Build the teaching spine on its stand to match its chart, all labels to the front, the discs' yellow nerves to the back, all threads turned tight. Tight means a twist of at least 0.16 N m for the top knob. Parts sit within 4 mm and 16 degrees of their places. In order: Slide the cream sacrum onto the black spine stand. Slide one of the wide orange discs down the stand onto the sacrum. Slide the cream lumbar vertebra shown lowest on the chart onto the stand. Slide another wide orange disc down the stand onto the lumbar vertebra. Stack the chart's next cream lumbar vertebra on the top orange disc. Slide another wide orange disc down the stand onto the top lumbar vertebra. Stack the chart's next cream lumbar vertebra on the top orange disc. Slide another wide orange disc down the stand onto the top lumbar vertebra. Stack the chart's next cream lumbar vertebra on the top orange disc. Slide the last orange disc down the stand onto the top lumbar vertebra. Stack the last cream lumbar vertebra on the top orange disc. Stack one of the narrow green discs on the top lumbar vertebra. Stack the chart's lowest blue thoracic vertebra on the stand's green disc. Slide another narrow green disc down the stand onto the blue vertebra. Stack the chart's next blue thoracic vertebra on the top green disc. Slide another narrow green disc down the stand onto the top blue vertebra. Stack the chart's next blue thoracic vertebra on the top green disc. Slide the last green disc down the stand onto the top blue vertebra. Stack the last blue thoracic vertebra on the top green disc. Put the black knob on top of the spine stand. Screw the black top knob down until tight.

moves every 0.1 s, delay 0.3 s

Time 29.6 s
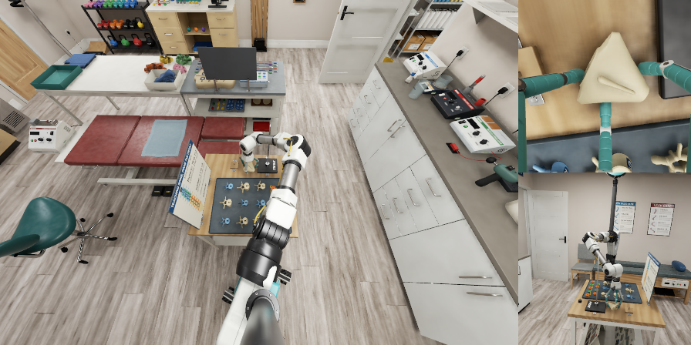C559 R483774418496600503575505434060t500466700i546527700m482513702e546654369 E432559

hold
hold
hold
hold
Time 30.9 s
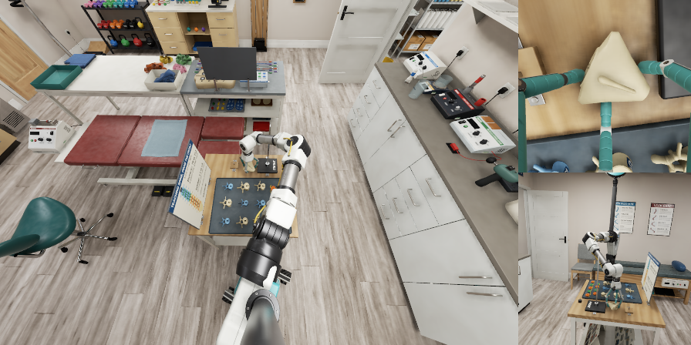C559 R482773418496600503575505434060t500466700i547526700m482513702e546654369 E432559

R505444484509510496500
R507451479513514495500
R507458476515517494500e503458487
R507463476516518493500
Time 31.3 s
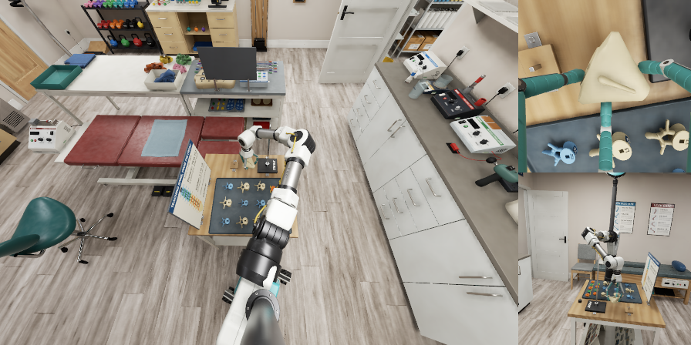C559 R483759417497600506572506431060t500466700i547526700m482513702e548644367 E432559

R506465476516519493500
R507465477516518493500
R506466476516518494500
R507466476516518494500
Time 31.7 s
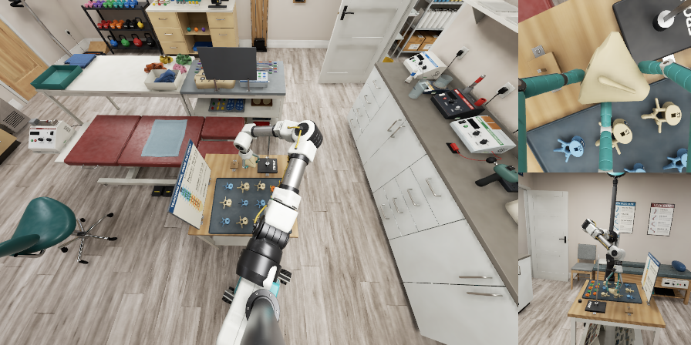C559 R486745412506597522560514421060t500466700i547526700m482513702e550627362 E432559

R506467476516519493500
R506467477516519493500
R506467477516519493500
R506467477516518493500
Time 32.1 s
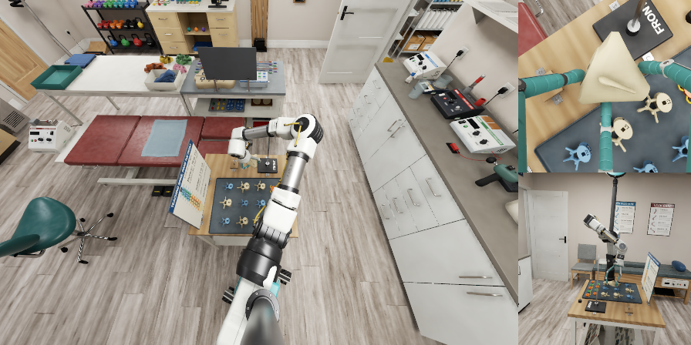C559 R489734406518591537544526414060t500466700i547526700m482513702e547617360 E432559

R506467477516518493500
R506468478516518493500
R506468478516518494500
R506470479516518494500
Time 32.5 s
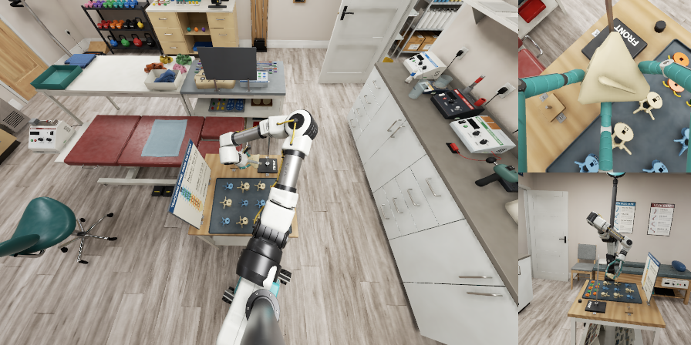C559 R492723400534581547528539412060t500466700i547526700m482513702e541612359 E432559

R506471480515516494500
R505476483512514495500
R503481487509510496500
R502488491505507497500
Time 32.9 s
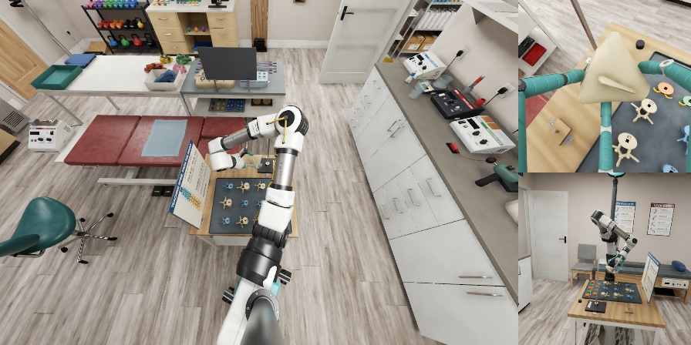C559 R495713394549570552514553416060t500466700i547526700m482513702e532609360 E432559

hold
R501497498
hold
hold
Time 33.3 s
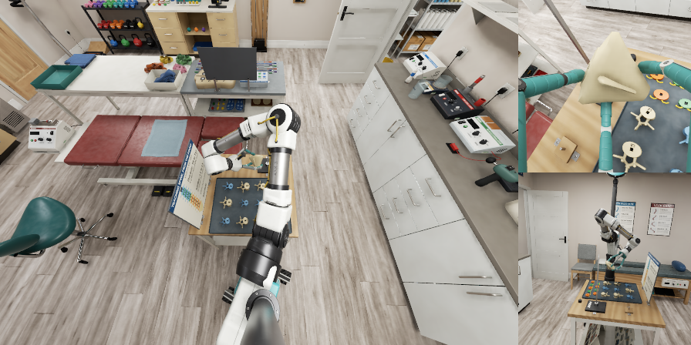C559 R497707390558562553507561421060t500466700i547526700m482513702e525606359 E432559

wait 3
R501499498
hold
hold
R502498498
R503498498 B500500502
R506498497500501500500 B501500504
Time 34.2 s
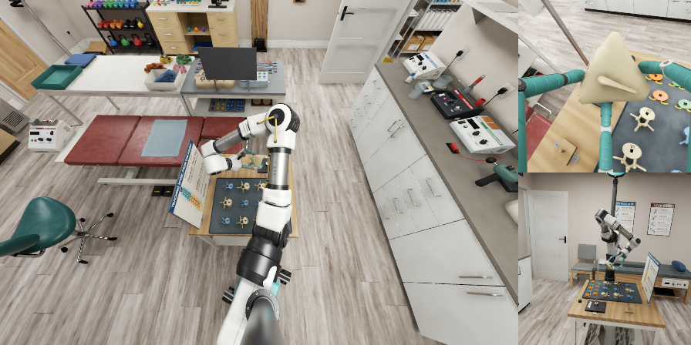C559 R497707390558562553507561421060t500466700i547526700m482513702e524606359 E432559

R509499497 B502499506
R513499497501502500500 B502499508
R516499497501503500500 B503499510
R520498496 B503499512
R522498495500504500500 B504499514
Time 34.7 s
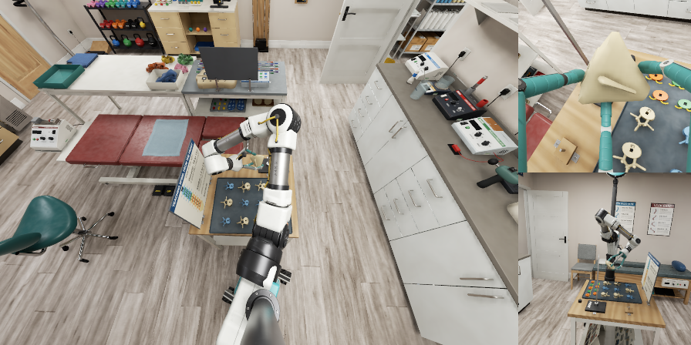C559 R498706390559562552507561421060t500466700i547526700m482513702e525606359 E432559

R525498494500504500500 B504499516
R527498494500505500500 B505499517
R529498493500505500500 B505498519
R532498492500505500500 B505498520
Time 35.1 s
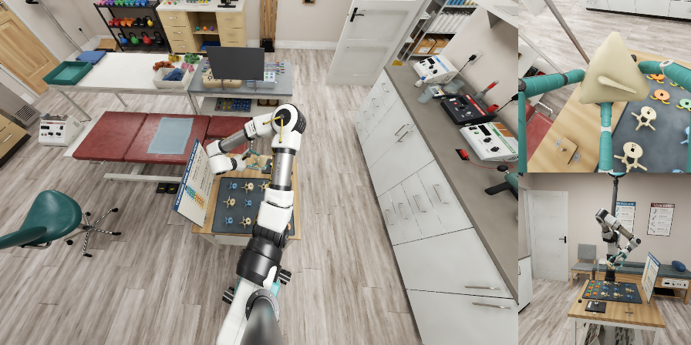C559 R504707389560562551504561421060t500466700i547526700m482513702e530605358 E432559

R534499492500505499500 B505498521
R537499491500506499500 B506498522
R537498489500506499500 B506498523
R538498489500507500500 B506498524
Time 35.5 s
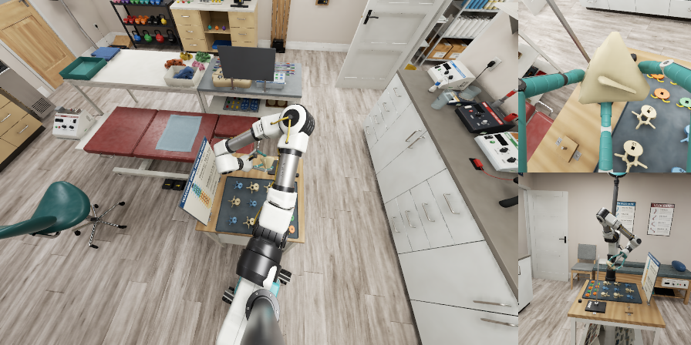C559 R513707387562562548500561421060t500466700i547526700m482513702e536604356 E432559

R539498487500507500500e519485481 B507498525
R540498486500507500500 B507498525
R540498486500507500500 B507498525
R540498485500506500500 B506497526
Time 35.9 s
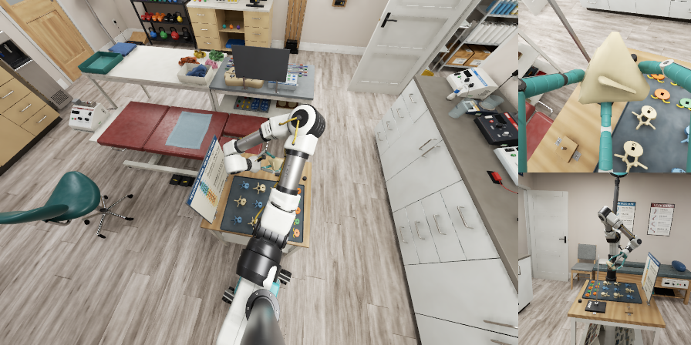C559 R525707384566562543495561421060t500466700i547526700m482513702e543600351 E432559

R540498484500506500500 B507497526
R539499484500506500500 B506498525
R538499484500507500500 B506498524
R537498483500507500500 B506498523
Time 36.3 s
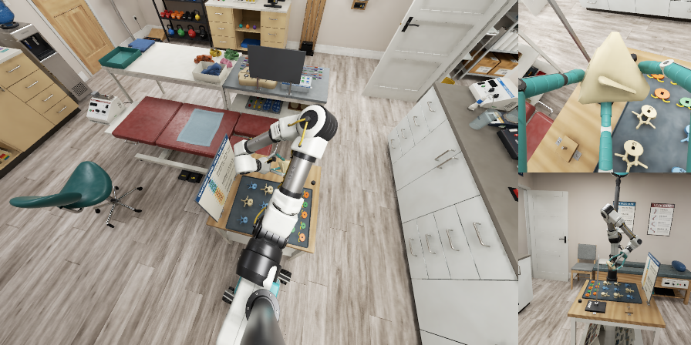C559 R538706381569562539489561422060t500466700i547526700m482513702e548595344 E432559

R535498482500506500500 B506498523
R533499483500506500500 B506498522
R531499483500506500500 B506498521
R529498484500506500500 B505498519
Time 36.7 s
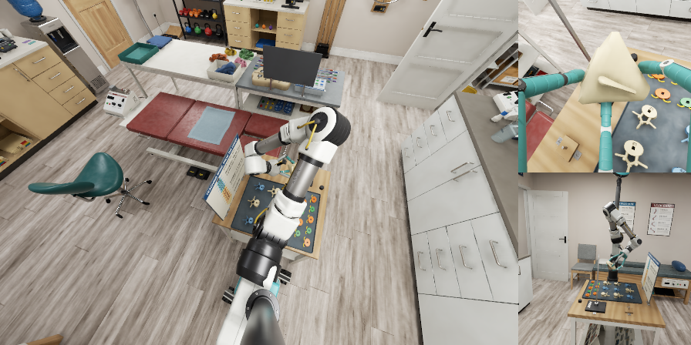C559 R551707376571562534484561423060t500466700i547526700m482513702e553592337 E432559

R527498485500505500500 B504499518
R525498486500504500500 B504499516
R522498487500504500500 B504499515
R519498488 B504498513
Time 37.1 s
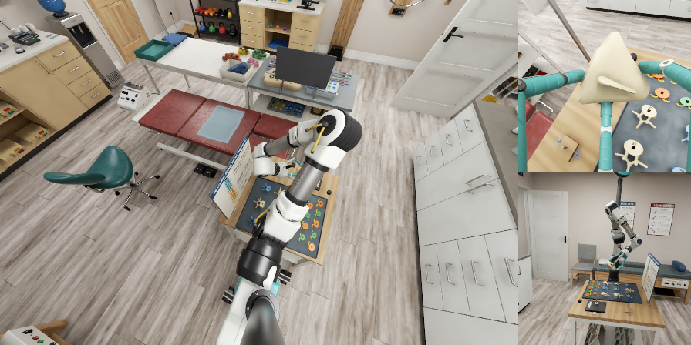C559 R562707371573562529479561424060t500466700i547526700m482513702e558589331 E432559

R516499489500503500500 B503499511
R514499491500502500500 B502499509
R511499492500502500500 B502499507
R508498494 B501499505
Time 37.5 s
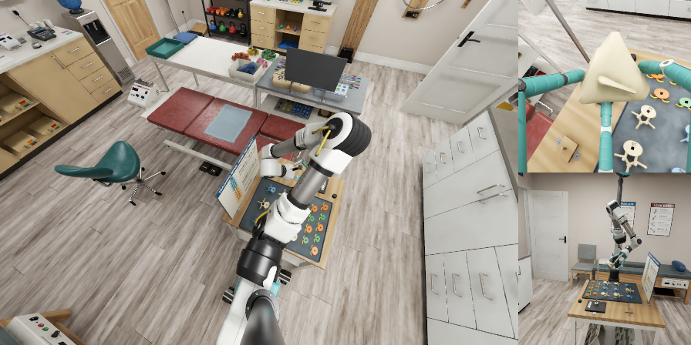C559 R569706367574562526475561425060t500466700i547526700m482513702e560587326 E432559

R504499496
hold
hold
hold
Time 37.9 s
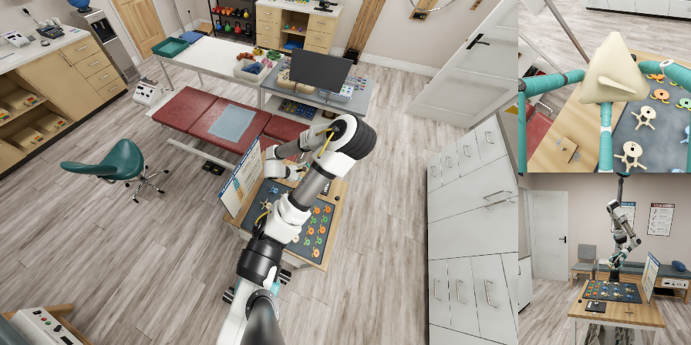C559 R573707364575562524474561425060t500466700i547526700m482513702e561586323 E432559

hold
E493500
E470501
E438502
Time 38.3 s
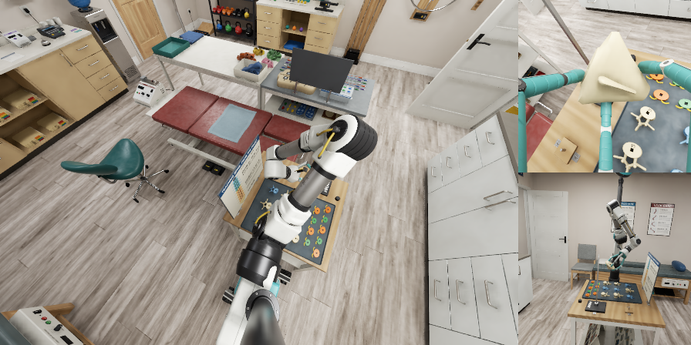C559 R574707364575562524473561425060t500466700i547526700m482513702e561586322 E432559

E409503
E397504
E407503
E437502
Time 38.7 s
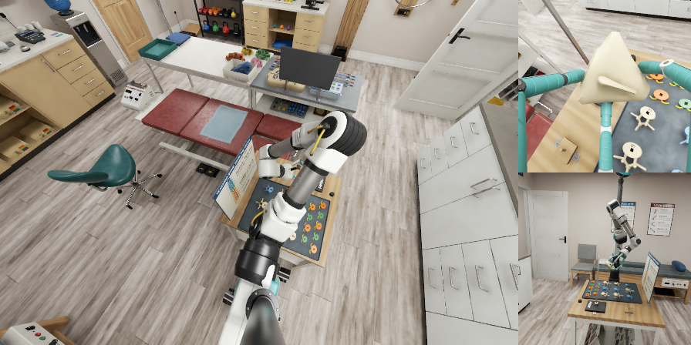C559 R561707370572562531481561423060t500466700i547526700m482513702e553586327 E427559

hold
hold
hold
hold
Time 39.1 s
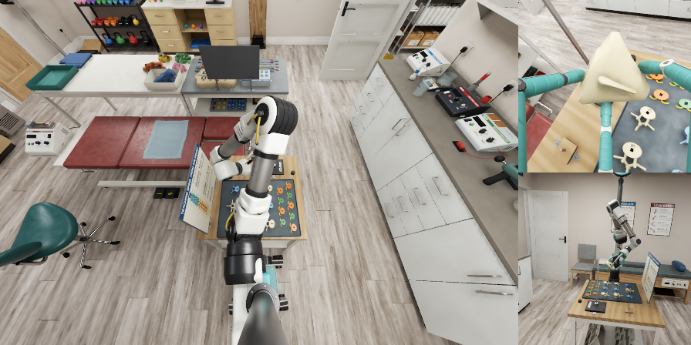C560 R504706381555562556511561422060t500466700i547526700m482513702e512585338 E405560

hold
hold
R502491501503504499500e502504504
R504482503507508498500e506508507
R507473506511512497500e512514512
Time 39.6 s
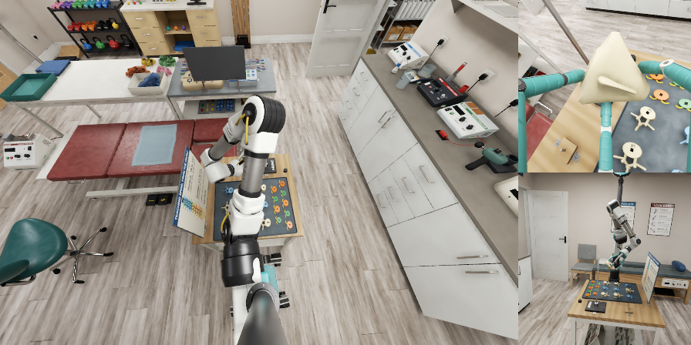C560 R497706380552562558515561422060t500466700i547526700m482513702e508585338 E402560

R509467508514515496500e514518515
R511463510516517495500e505513513
R511461511517518494500e494506508
R511460511517518494500e484498503
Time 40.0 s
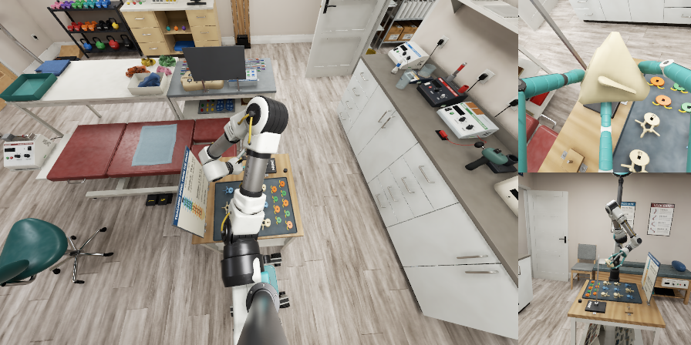C560 R499701382559557558509566426060t500466700i547526700m482513702e510587340 E402560

R510460510517518494500e475491497
R511459511518519495500e473489496
R511460511518519495500
R511460512517519495500
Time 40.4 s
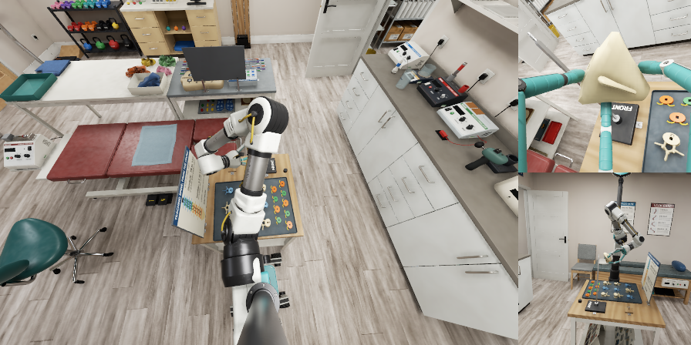C560 R504688385573543554500579438060t500466700i547526700m482513702e511589342 E402560

R511460512517518494500
R512460513517518494500
R512460514517518494500e474494497
R511462519517518495500e467495498
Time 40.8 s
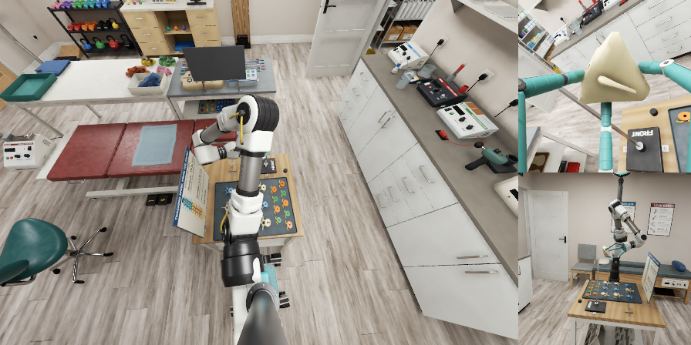C560 R508675389585529544493589455060t500466700i547526700m482513702e504585339 E402560

R511465527517518495500e462500503
R508473542516517495500e450508511
R507482556515516495500e446521522
R505491564513513496500e444531529
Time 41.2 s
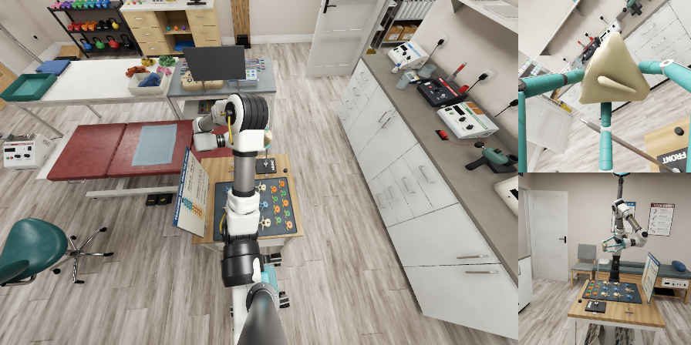C560 R512661394594517530491596474060t500466700i547526700m482513702e496583338 E402560

R503497564511510496500e452539533
R503500554509507497500e465539531
R502501541506505498500
R502500524504502499500
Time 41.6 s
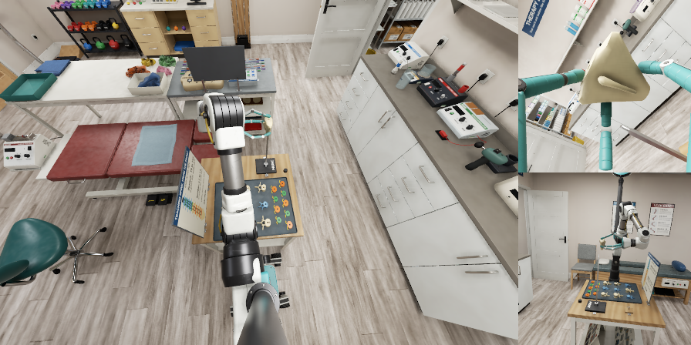C560 R514655410599508513493599492060t500466700i547526700m482513702e481586342 E402560

R502499511
hold
hold
R501498498
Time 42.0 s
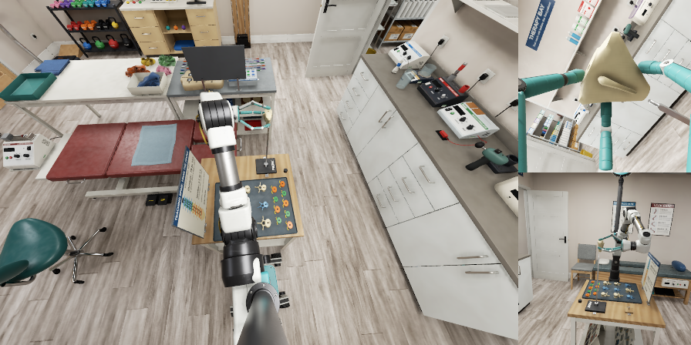C560 R515656422600505507495600499060t500466700i547526700m482513702e472596349 E402560

hold
hold
R501499498
R502501499501499501500
R502503499502498502500
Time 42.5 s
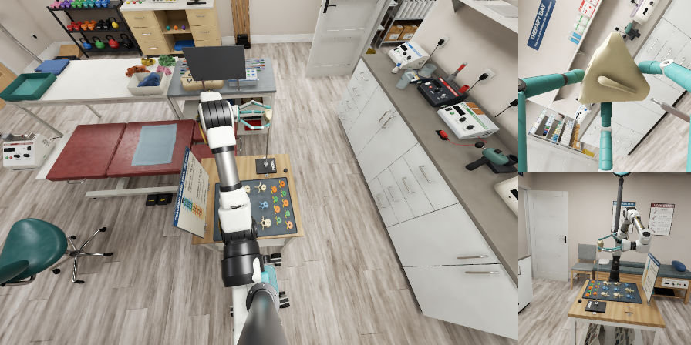C560 R515656423600505508495600500060t500466700i547526700m482513702e472597349 E402560

R503504499503498502500
R503505499503498502500
R503506499503498502500
R502506499503498502500
R502506499
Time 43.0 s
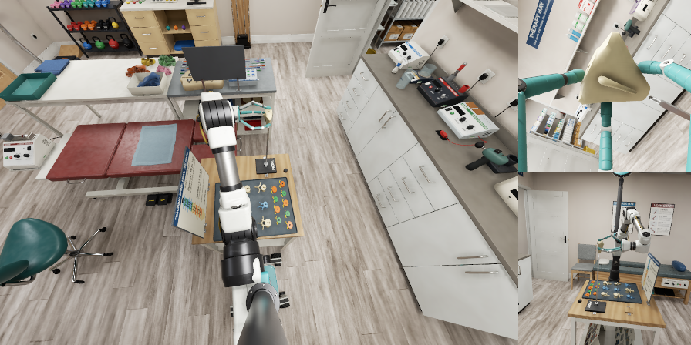C560 R515657423599506510494600501060t500466700i547526700m482513702e473596349 E402560

R502506498
R501506498
R501505499
R501503499
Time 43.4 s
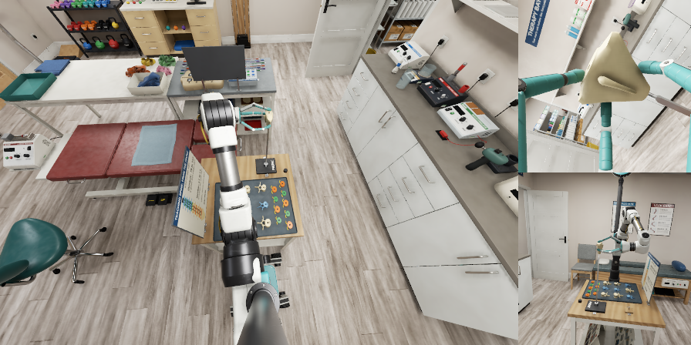C560 R516659424599508512492600504060t500466700i547526700m482513702e473596349 E402560

hold
hold
hold
R501505498
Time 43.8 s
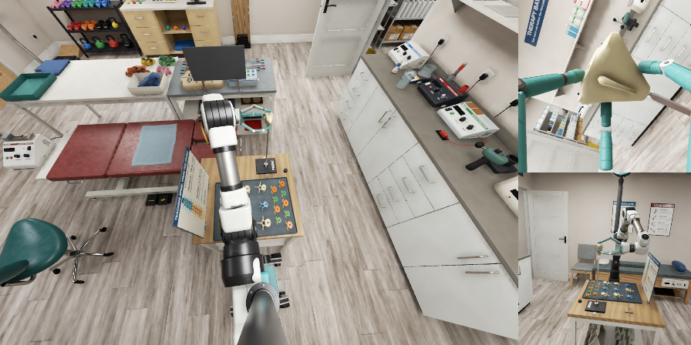C560 R516661424599508512491600505060t500466700i547526700m482513702e473597350 E402560

R501512498
R501518498
R501522499
R501527499
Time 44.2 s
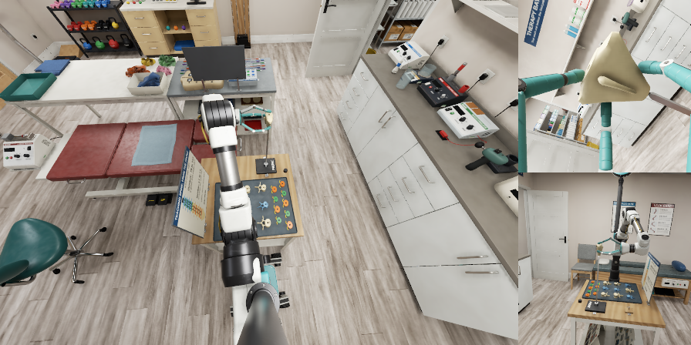C560 R516662424599508512491600505060t500466700i547526700m482513702e473597350 E402560

R500535498
R500547499
R500557499
R501564499
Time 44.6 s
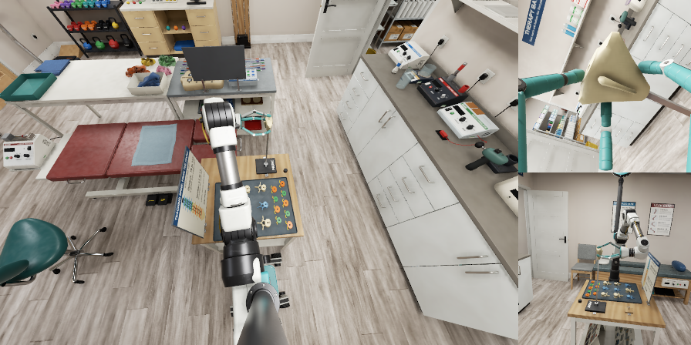C560 R516670424599508512492600505060t500466700i547527700m482513702e472601353 E402560

R500568498
R500569498e499560526
R501570498
R501570498
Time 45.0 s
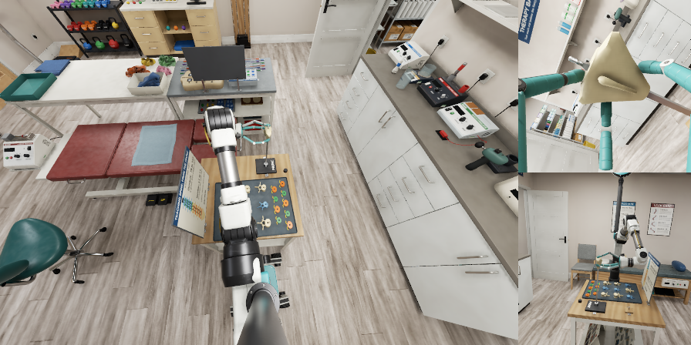C560 R516689424599508512492600505060t500466700i547526700m482513702e470612359 E402560

R501570498
R500569498
R500569498
R501569498
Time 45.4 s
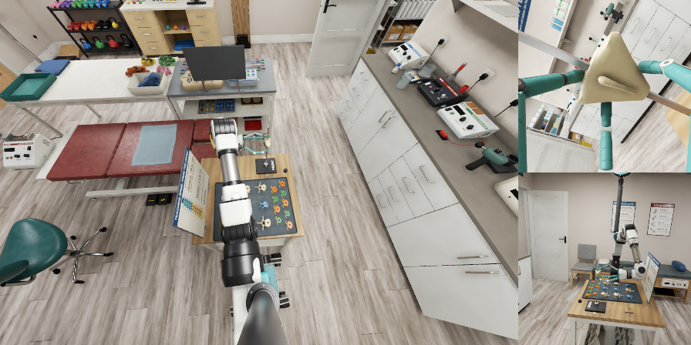C560 R516712424599508512492600505060t500466700i547526700m482513702e470630367 E402560

R501568498
R501562498
R500554498
R500541498
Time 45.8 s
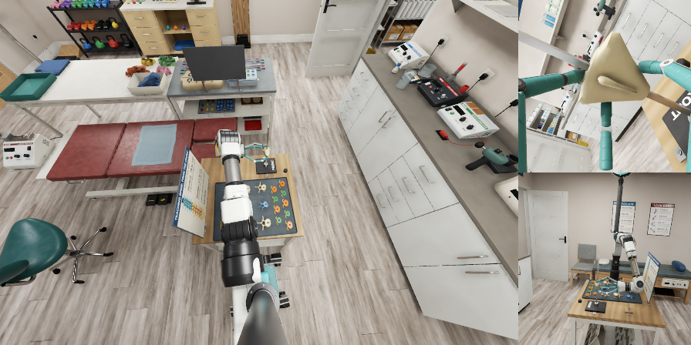C560 R516735424599508512492600505060t500466700i547526700m482513702e471651371 E402560

R500529498
R500516498
hold
hold
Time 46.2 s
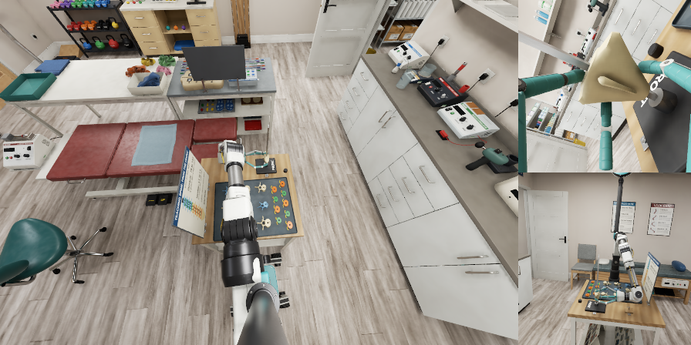C560 R516752424599508512492600505060t500466700i547526700m482513702e473671370 E402560

hold
hold
hold
R496501498t500482500i513508499m490506500
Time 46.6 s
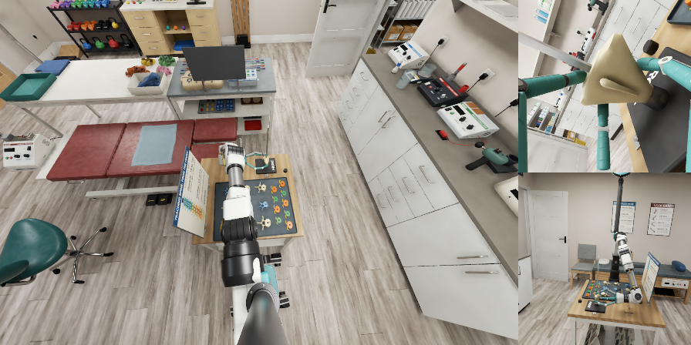C560 R516755424599507512492600505058t500469699i548522700m480509702e473676370 E402560

Rt500480501i519511499m487508500
Rt500478501i520512498m487508500
Rt500487499i506505499m494504499
Rt500499499i493499500m502500498
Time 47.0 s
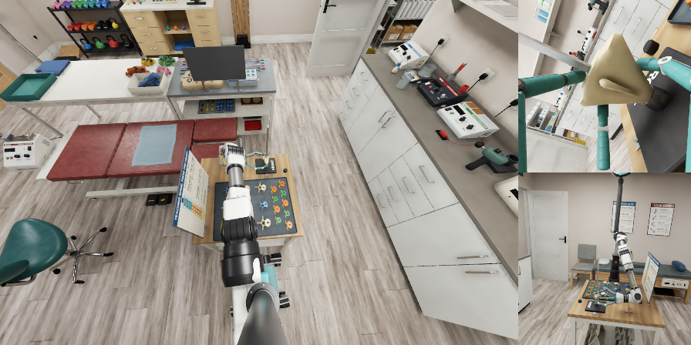C560 R516755424599507512492600504067t500462699i552525700m478510702e473676370 E402560

Rt500504500i489498501m505499498
Rt500506501i492498501
Ri496500500
Ri498500500
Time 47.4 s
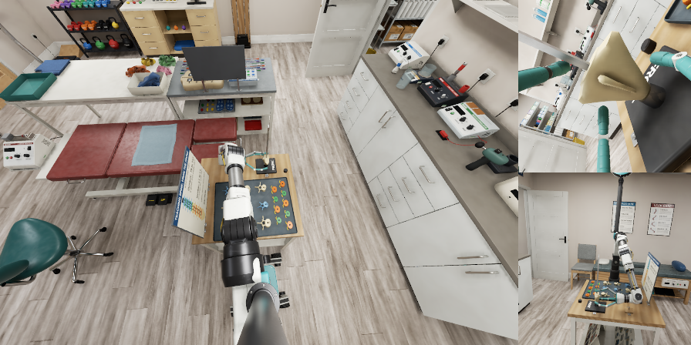C560 R516756424599508512491600504091t500446699i561532699m470516701e473676369 E402560

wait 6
R491497498
R481497497
R467496495
R459495493500500501500
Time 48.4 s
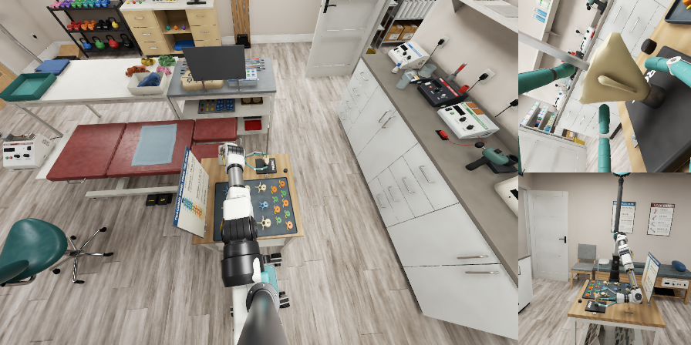C560 R516755424599508512491600505083t500451700i555531700m473515700e473676369 E402560

R459491487500500506500
R465487482499500510500
R478487484500500510500
hold
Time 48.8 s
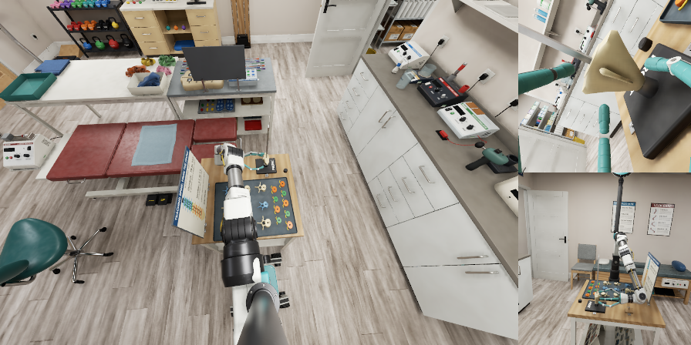C560 R507755423599508512491599504083t500451700i555531700m473515700e472678369 E402560

hold
hold
hold
hold
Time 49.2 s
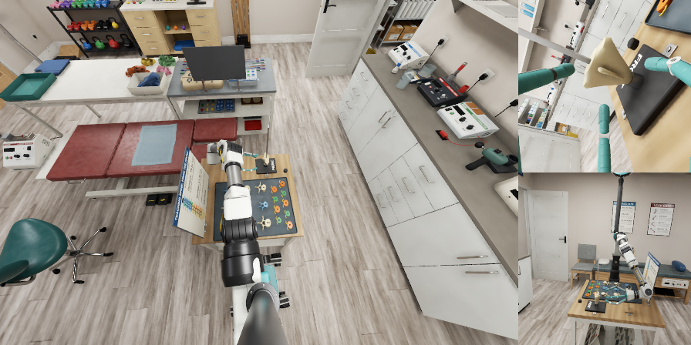C560 R498752418598518512482598504083t500451700i555531700m473515700e471670370 E402560

R502492489499500508500t500505500i495497500m496503485
R504485479499500516500t500511488i490495500m500500470
R505478471499500522500t500512483i490494500m501500471
R507476465498501525500t500512473i490494500m505497483e504412495
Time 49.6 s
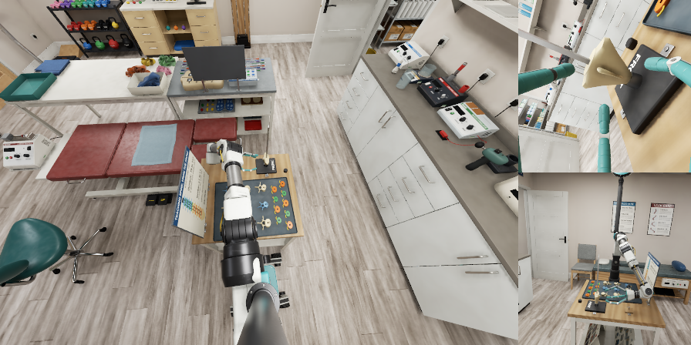C560 R498752418598518512481598504083t500451700i555531700m473515700e471669370 E402560

R507477464498502525500t500511479i490494497m508496495
R508477465498502526500t500511487i489494489m505497499
R508477465498502526500t500510496i490494479m504498500
R508477466498502526500t500506499i490494472m503498500
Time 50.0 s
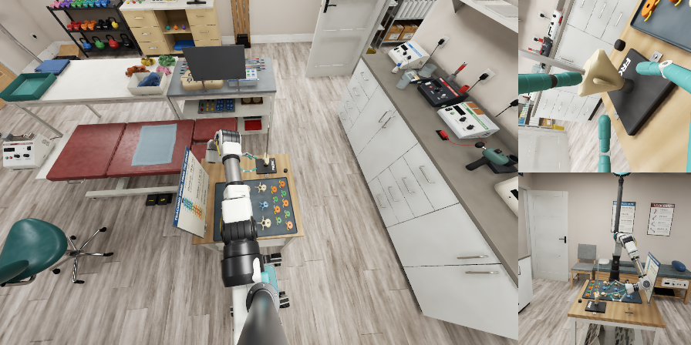C560 R498749411592536513463593502063t500466681i544525700m475514668e471646370 E402560

R509478466497502526500t500505500i491495480m503498500
R509479466497502526500i492495490
R509479466497502525500i492496498
R509480466498502525500i495498500
